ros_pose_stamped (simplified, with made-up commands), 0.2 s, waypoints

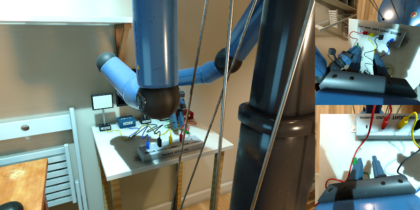R 420 -54 808, -46 -1 -89, -18 98 8, 30. L 350 129 947, 0 -61 -79, 0 79 -61, 36. Base. Camera -389 386 1225, 87 -36 -33, -38 -93 0
right_pose: {position: {x: 0.4200, y: -0.0535, z: 0.8082}, orientation: {x: 0.096, y: -0.967, z: -0.019, w: 0.236}}
right_gripper: {position: 0.0297}
left_pose: {position: {x: 0.3496, y: 0.1286, z: 0.9471}, orientation: {x: -0.001, y: -0.946, z: 0.323, w: 0.001}}
left_gripper: {position: 0.0357}
base: {forward: 0.0000, left: 0.0000, turn_left: 0.000}

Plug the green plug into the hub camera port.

right_pose: {position: {x: 0.4224, y: -0.0668, z: 0.7997}, orientation: {x: 0.048, y: -0.966, z: 0.009, w: 0.255}}
left_pose: {position: {x: 0.3494, y: 0.1283, z: 0.9472}, orientation: {x: -0.001, y: -0.946, z: 0.324, w: 0.001}}
base: {forward: 0.0001, left: 0.0001, turn_left: 0.000}
